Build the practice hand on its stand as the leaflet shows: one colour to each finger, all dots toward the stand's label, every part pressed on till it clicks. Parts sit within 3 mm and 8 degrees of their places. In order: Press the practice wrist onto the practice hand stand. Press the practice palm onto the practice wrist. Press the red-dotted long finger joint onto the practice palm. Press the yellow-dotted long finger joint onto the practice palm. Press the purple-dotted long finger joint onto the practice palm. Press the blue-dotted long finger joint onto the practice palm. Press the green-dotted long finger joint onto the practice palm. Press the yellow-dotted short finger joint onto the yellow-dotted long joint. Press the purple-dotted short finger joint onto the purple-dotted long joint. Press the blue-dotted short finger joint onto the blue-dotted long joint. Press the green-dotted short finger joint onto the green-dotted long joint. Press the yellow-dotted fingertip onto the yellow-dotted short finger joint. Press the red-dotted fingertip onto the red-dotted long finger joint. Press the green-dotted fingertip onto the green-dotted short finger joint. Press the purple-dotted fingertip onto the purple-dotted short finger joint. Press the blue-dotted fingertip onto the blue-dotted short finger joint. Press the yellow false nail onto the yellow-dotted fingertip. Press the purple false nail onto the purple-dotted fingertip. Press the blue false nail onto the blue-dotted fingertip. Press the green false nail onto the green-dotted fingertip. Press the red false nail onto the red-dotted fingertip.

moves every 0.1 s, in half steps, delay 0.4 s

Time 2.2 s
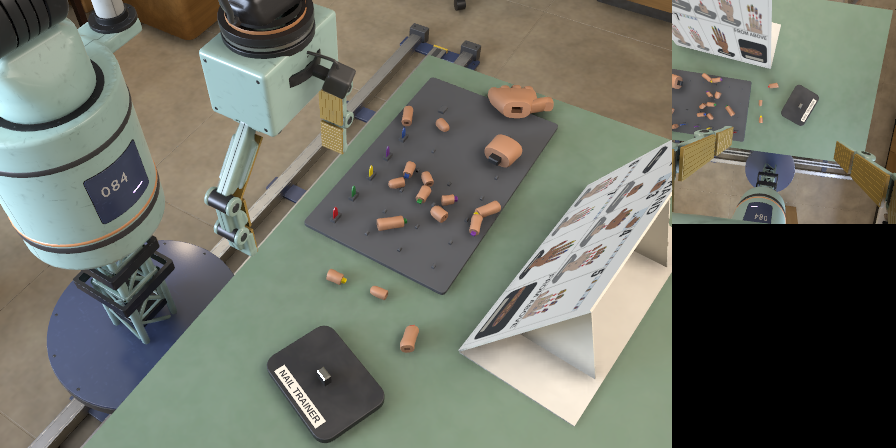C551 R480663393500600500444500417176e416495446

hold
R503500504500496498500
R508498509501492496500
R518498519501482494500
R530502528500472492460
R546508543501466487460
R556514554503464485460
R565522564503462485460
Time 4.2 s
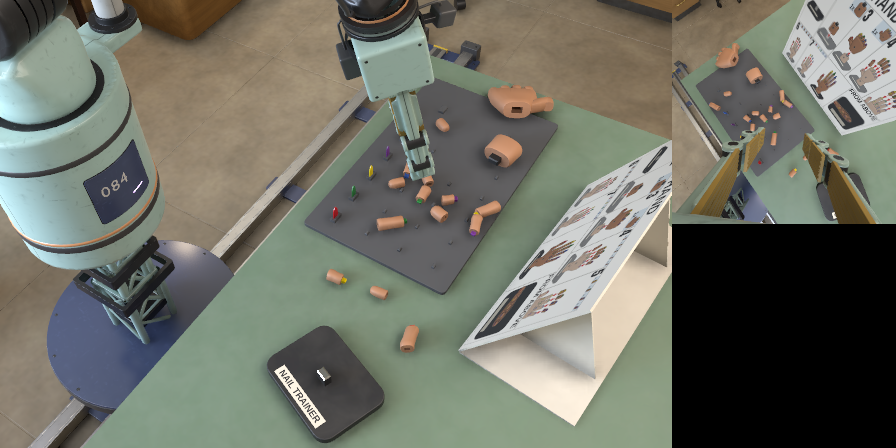C551 R525684436521597512522507403075e444505452

R572558571505468485500
R572560569505468485500
R570564569505468485500
R567564566505466485500
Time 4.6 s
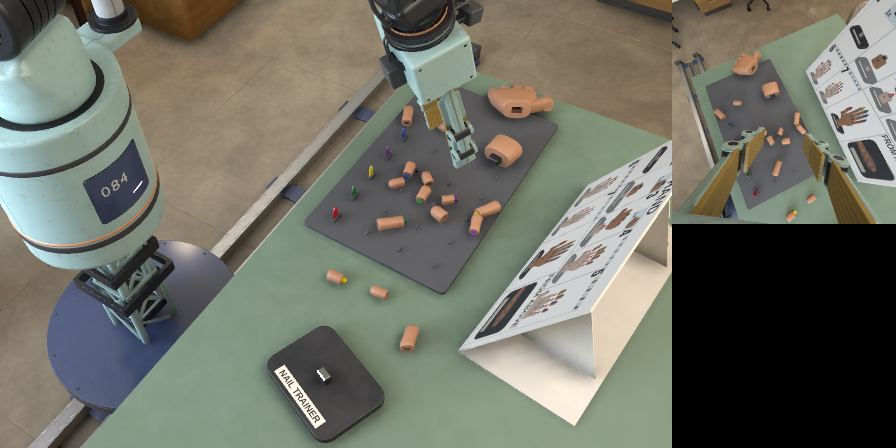C551 R540695451525595519542506410075e460514454

R562564561505466485500
R546548545505474487500
R528530527504484489500
R513512512502492491500
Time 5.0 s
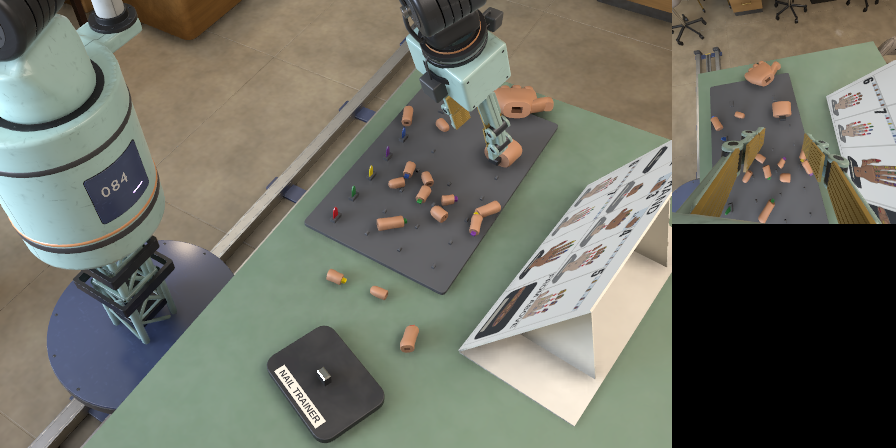C551 R554709466527593526563504423075e477526457

R510508508503496493500
R506508507
R503504504502498498500
R502502502
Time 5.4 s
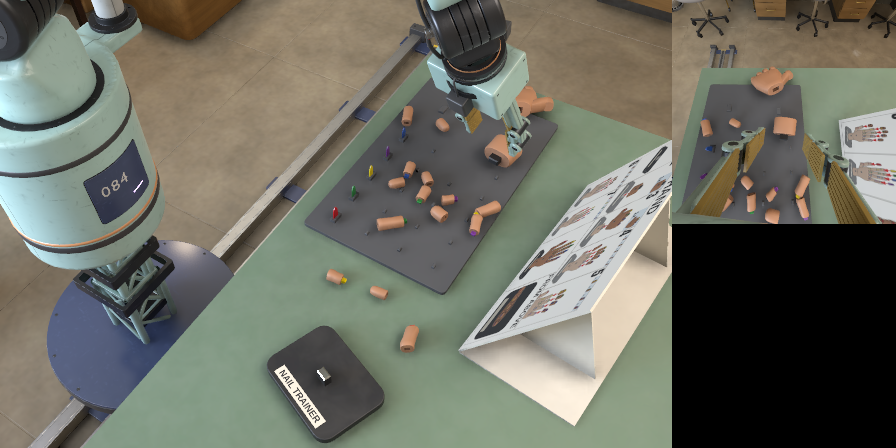C551 R561716472528591532574501432075e485534457

hold
R500502500
hold
hold
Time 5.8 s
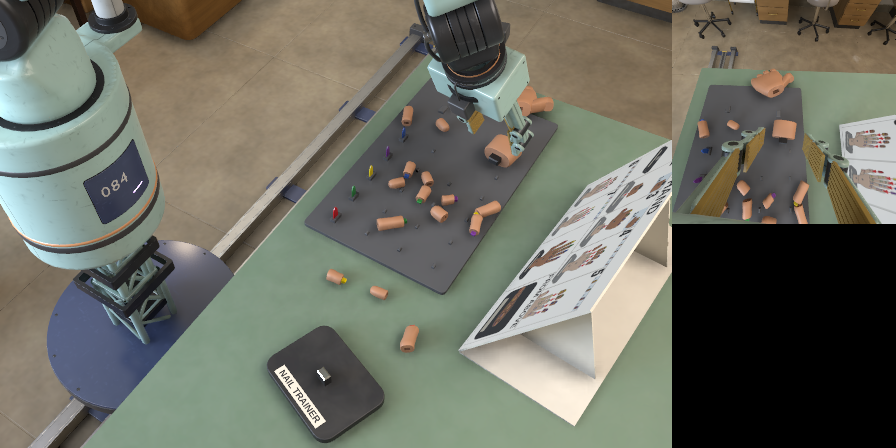C551 R562717473529590533575500434075e486535457

hold
R505516505498500502500
R508532511
R511538512
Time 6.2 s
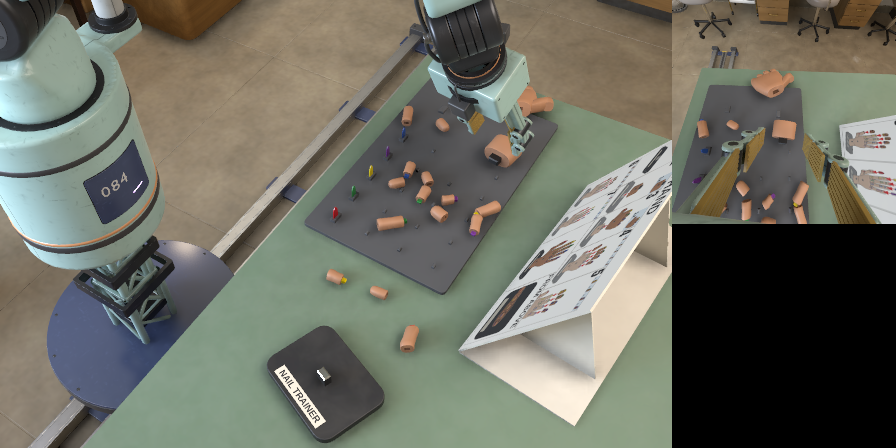C551 R561717473529590533575500434075e486535457

R510532510
R510528510
R512532510
R510530510
R508530511
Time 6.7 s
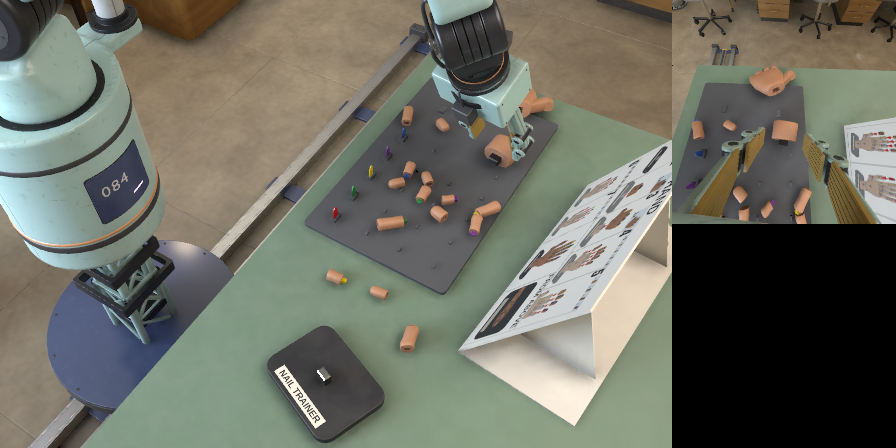C551 R563723475528590532575501434075e492540458

R508522509
R505512505498502498500
R502508502
R500504502
